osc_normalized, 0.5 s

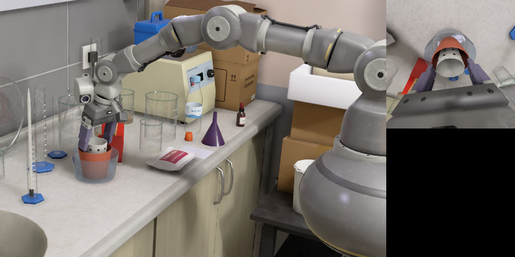R 738 169 104, 28 0 -96, 0 100 0, 77. Camera -448 1201 695, 60 -73 -33, -76 -65 6

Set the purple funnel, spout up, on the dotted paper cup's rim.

[-0.042, -0.226, 0.251, 0.000, 0.000, 0.000, 0.21]
